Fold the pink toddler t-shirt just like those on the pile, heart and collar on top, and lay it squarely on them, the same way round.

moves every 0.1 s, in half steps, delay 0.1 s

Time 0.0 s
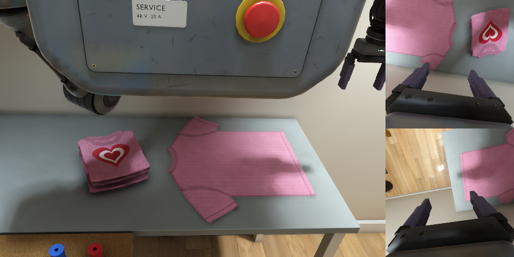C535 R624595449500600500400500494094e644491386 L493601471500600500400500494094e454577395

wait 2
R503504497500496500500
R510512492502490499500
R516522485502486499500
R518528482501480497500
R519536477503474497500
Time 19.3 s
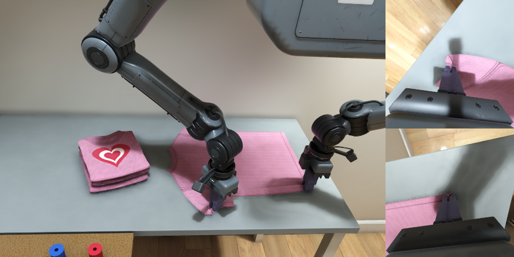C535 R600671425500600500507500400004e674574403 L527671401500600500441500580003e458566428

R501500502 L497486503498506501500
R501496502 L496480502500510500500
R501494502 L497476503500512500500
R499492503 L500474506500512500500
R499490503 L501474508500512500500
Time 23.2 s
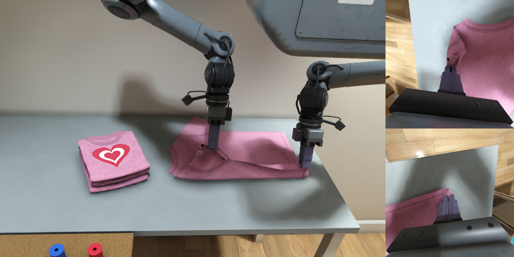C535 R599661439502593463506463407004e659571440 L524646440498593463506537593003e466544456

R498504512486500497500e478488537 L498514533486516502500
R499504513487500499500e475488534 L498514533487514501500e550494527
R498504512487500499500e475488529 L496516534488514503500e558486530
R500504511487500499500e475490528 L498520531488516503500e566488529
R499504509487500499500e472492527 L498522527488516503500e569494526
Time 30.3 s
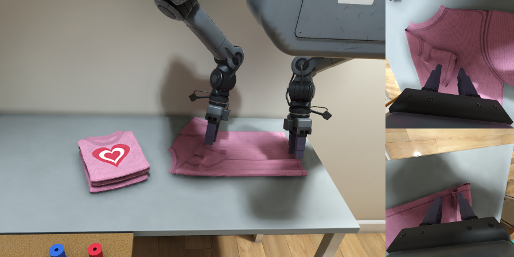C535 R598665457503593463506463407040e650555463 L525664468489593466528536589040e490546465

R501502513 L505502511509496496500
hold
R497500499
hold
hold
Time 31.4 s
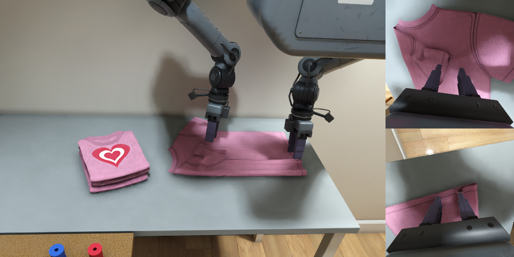C535 R598666458501598482506482402040e656555460 L526663472491597476531526592040e486543465

R501504497518500501500 L497494514506506500500
R502504499518500501500 L500494515506506498500
R500504500518500501500 L499494518508506499500
R498504501511500500500 L499496518508506499500
R500504506504500500500 L500498515508506499500
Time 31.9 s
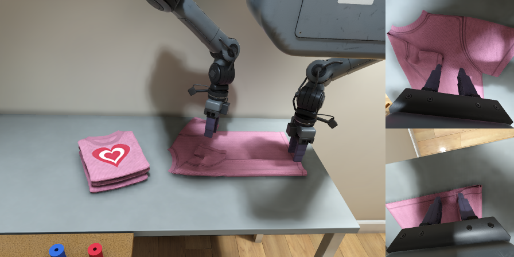C535 R598667457501600496506496400040e660555458 L526661476491598483536519591040e484541466

R499504513503500501500 L499498518508506499500e498488505
R500504517503500501500 L499498520507506497500
R498504520e491494510 L499498520506506498500
R497502525502500499500 L498500520504506500500
R498502527 L498502522504506500500
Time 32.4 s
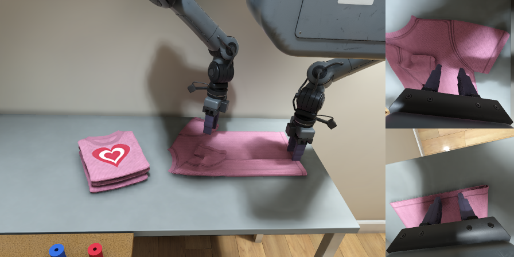C535 R598669462500600499506499400040e659555459 L525661481492599489542513590040e484539467

R500500526503500501500 L501502523506504500497
R497496529 L498502522506504500500
R499490535 L499502524504506500500
R495486541 L498504527504506500500
R496482543 L498504527506504500500
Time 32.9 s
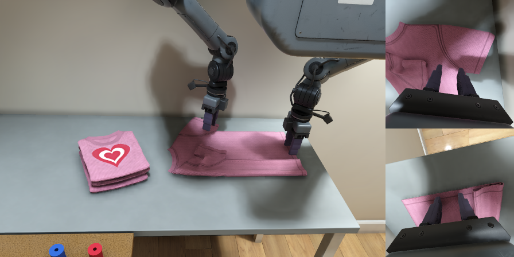C535 R597667470500600500506500400040e657553461 L525661488491599495546509588037e486539468

R496484543 L497506525506506500500
R494488543500500500497 L498506527504506500500
R496494543 L501506528504506500500
R498498542501500497495 L499508529506504500497
R497502540 L499510529506504500500
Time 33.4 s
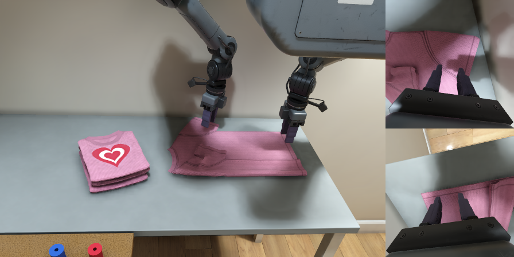C535 R596664482500600500506500400040e653551465 L525663496491600500551504586037e489539468

R492504540500500500500 L499510529504506500500e509514494
R495504541 L499510530504506500500e510516494
R496506538 L496510528504504500500
R498504522 L499504518504502500500
hold
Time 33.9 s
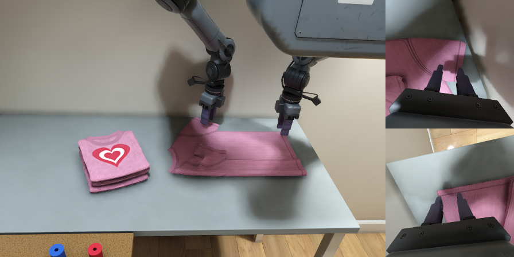C535 R595665493501600500506500400035e648551467 L524666503491599505554501584034e491542467

R502500499500500500497
hold
hold
hold
hold
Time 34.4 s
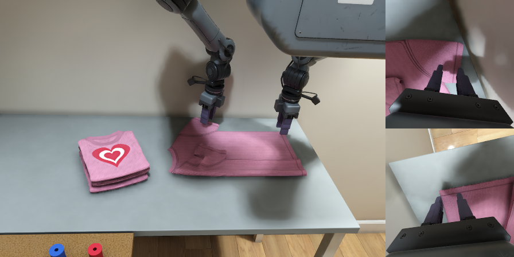C535 R595665493500600500506500400032e648551467 L524666503491599506554500584034e491542467

hold
hold
R501508502 L497508503
R503518501 L494514507499498498500
R503520501 L496518506498496496500
R503518501501500502500 L496516506499496498500
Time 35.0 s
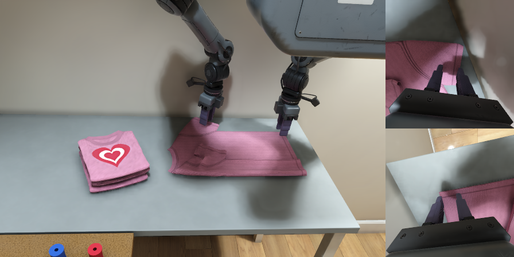C535 R595668493500600500506500400032e646552466 L523668504492600505553500585034e492544466

R503510501 L498508505
hold
hold
hold
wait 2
R500504500 L500502500
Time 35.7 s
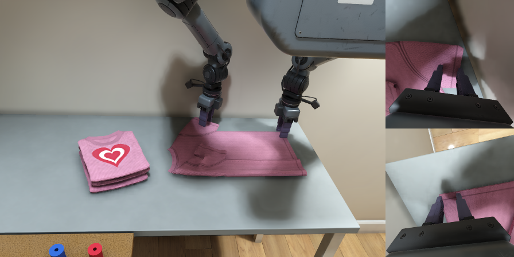C535 R596670494500600500506500400032e647553466 L523669505492600505552500585034e493545466

R500506500 L500504500
R499508498
R498506501 L500502500
R498506501 L500502500
R500506500 L500502500
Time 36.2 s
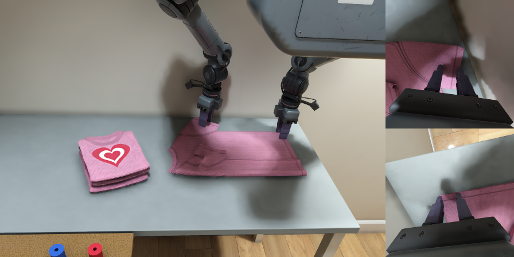C535 R595671494500600500506500400032e645553466 L523670505492600505552500585034e494546465

R500508500 L500502500
L498504501
R500506500
R501506497500500500496 L499500498500500500496
L498500496
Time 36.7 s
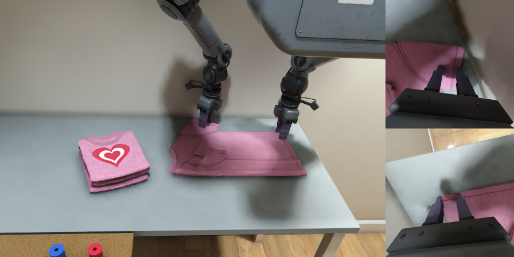C535 R595671494500600499506499400032e645554466 L523671505492600505552500585034e494546465

R500504496502500499492 L496502495500500500490
R501506493 L496504495
R501506493501500502494 L496504495500500500496
R501506491 L495502493
R501506491500500500495 L494504491498500501495
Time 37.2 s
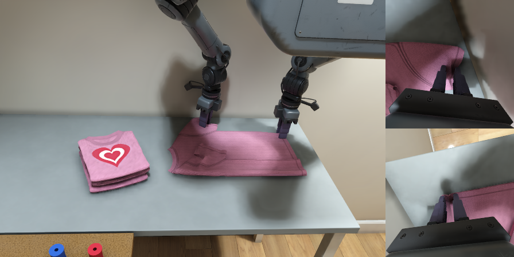C535 R595671493500600500506500400015e646554465 L522671504493600505552500585015e493546465

R503506490 L494504491
R501508493500500500496 L497504493500500500496
R503508490 L496506491
R502506488500500500497 L496506491498500501497
L495506489498500501500
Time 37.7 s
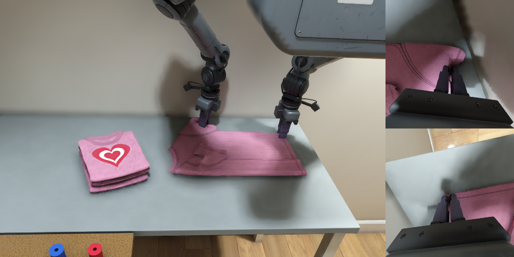C535 R596671491500600500507500400006e647554465 L521671503493600505552500585008e492546465

R503508490500500500495 L496506491500500500495
L496506491
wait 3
R501506493
hold
hold
R501508493
hold
hold
R501504493 L498498494498494501500
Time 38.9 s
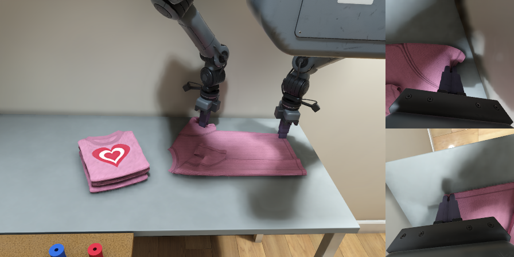C535 R596671491500600501507501400004e647554465 L521671503493600505552499585003e491546465

R501500493497502499500 L497488493496490500500
R501496493 L500480494497490499500
R500492496 L500474496499488498500
R501490497 L501474493498488496500
R501490497 L500474494498488496500
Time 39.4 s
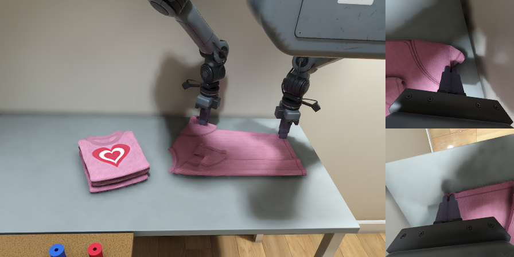C535 R596670490500600499506499400004e648553465 L521666501494600503544500590003e486543465

R500490496 L501474491497486499500
R500490496 L501474487497486499500
R500490496 L502474484498486496500
R499488492 L500472483498486496500
R501488491 L501474480499486498500
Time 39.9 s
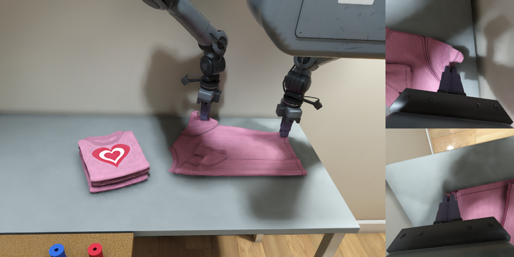C535 R596667488500600500506500400004e650552465 L521658497496600500531501595003e478539465

R503490490 L504474477501486497500
R502492488504500500500 L501476471505486496500
R499490487511498500500 L501478470509486494500
R500490485513500501500 L502478469510484494500
R501492487513500501500 L504478466513484495500e459490484
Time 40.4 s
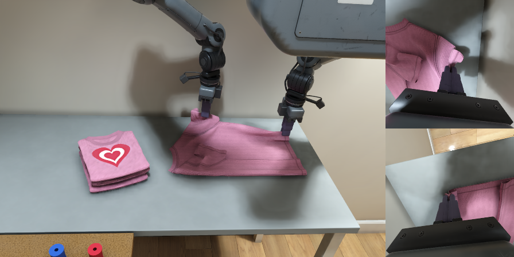C535 R596664485500600506506506400004e655551464 L522651490500600506517494598003e467537461

R501492487513500501500 L503480464514484497500
R500492485516500502500 L503482464514484498500
R502494484516500502500 L502484462514484498500
R502494484515500500500 L503488460514484498500
R500494485515500500500 L501490459515484500500
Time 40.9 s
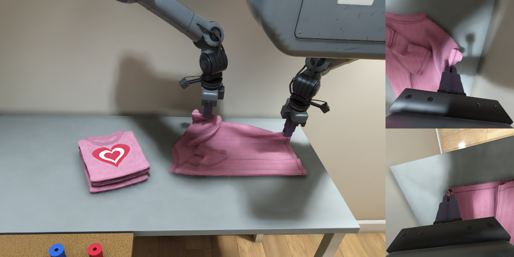C535 R596662481499598519506519402004e662551460 L522646480500598519504481598003e459537457

R500496483515500500500 L503492460515484500500
R501498482515500500500 L503496460513484501500
R501498482516500502500 L502498458513484501500
R502498484514500503500 L503500460516484502500e505520491
R500500483513500501500 L503502460516484502500
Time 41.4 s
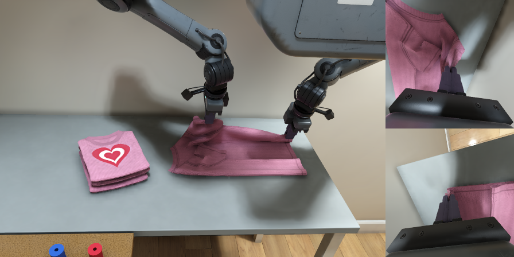C535 R597661477498595532506533406004e665552458 L523645469496595532489468594003e458542453

R500502485515500500500 L504506462514486503500
R500502485515500500500 L502508462514484503500
R500502485516500502500 L503510464514484503500
R501504487516500502500 L502512467513486505500
R501506487513500501500 L500516468513484505500
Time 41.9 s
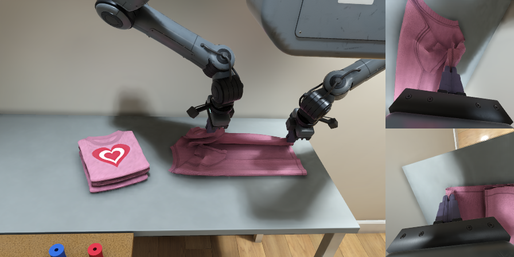C535 R597661472497588547505547412004e664551459 L524647458487589544476454585003e461553447

R502506488513500501500 L502518469515484505500
R500506489515500500500 L502518473515486505500
R501506491515500500500 L501520476513486505500
R499508492513500501500e467510509 L502522478511486506500
R501508493513500501500e470516501 L501522480510486504500
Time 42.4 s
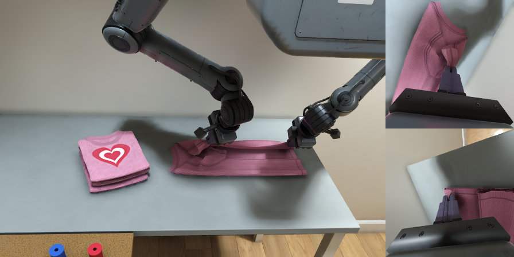C535 R597663469496582558505558418004e655552463 L524653450475582552467442575003e466564439

R501510491513500501500e475522493 L501522482512486504500
R498508496513500501500e481528484 L500522485511488506500
R500510494511500500500e491536473 L502524488511488506500
R500510496513500499500e495538465 L500524489509488505500
R501508497513500501500e491538467 L500524494509488505500
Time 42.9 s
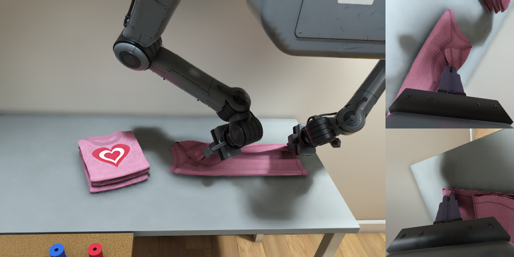C535 R597666467496576565505565424004e651561457 L524658447466575557462434565003e474571434

R499508498512500502500e487532473 L500522496509488505500
R500508500512500502500e486528476 L500522496509490505500
R500506500511500500500e487524477 L499520498509490505500
R500504500506500500500 L499512498
hold
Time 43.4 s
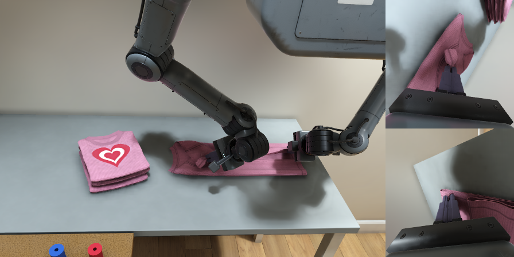C535 R597668467496569572505572431004e649568451 L524664446456569558459427555003e480575432

L499500503
hold
hold
hold
hold
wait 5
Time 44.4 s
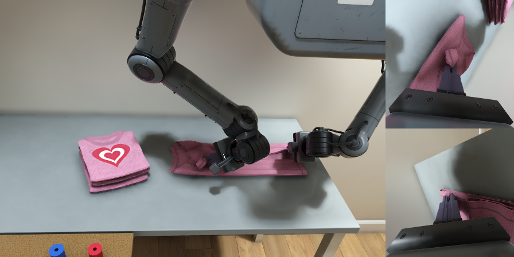C535 R597668467496569572504573431004e649568451 L524664446456569558459427556003e480575432

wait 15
R500496504500500500510 L499496503501500502511
R500494506500500500519e509500496 L496492506501500502520
R501492508e512500493 L494492507
R500490506500500500528e512500493 L496492506500498500529
R499490507e510500494 L498492505
R500490506500500500527e509500494 L496492506500500500525
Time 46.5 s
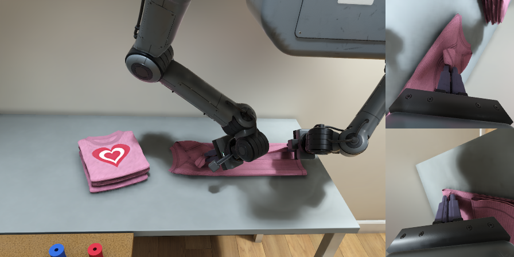C535 R597665469496569572504572431027e652567450 L523662447455568558459427555029e478575431

R500490506e509500494 L496494506
R498492505e512500493 L497494503499500498500
R499496498489500500500e533494486 L500496496496502495500
R500498489480500499500e557488481 L504500490491504493500
R504498488476500499500 L509502485487506490500
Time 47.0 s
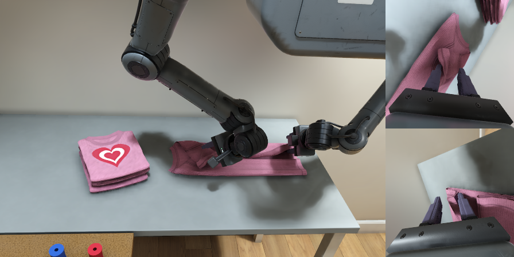C535 R597664469496574567505567426040e660566447 L523661447459572556458430558040e476573432

R501500487474500500496 L508500484487506490500
R499498487474500500500 L507500484488504492500
R500498485476498499495 L509502485488504492500
R502498484476498499500 L511502485487506490500
R500500485473500498500 L507502486485506491500
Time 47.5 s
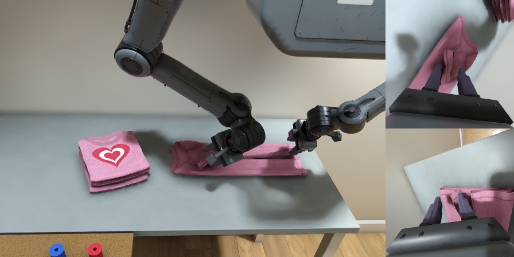C535 R597663465497588548505548412035e673563439 L526661443468581549456442568040e471571433

R500502485473500498500 L507500486486504493500
R501502482474500500497 L508502484486504493500
R501504482476500499500 L510502483485506491500
R500504485475498497500 L507502486488506492500
R500504485473498498500 L507502484488504492500e496494506
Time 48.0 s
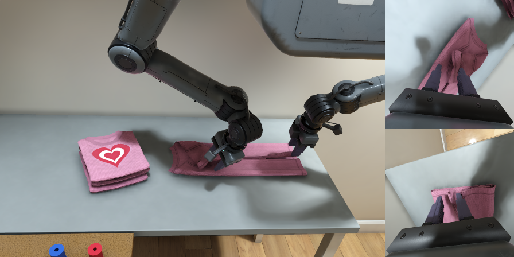C535 R597664461498596528506528404032e674567429 L528662439477589540455454577040e468569433

R502504484473500498500 L508502484486504493500e494494502
R502504484475500497500 L509500485486504493500
R500504483475500497496 L507502486486506493500
R501504480473500498500 L509502485486506493500
R502502484476500499500 L509500485486504493500
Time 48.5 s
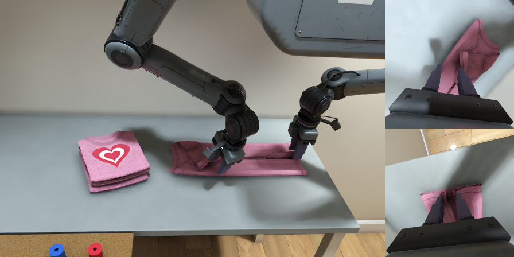C535 R598665456500600501506501400031e666573427 L530662434485595528456469584040e466567434

R501502491485498500500 L504500490
hold
R500500500499500498500 L502502499
hold
L500500500
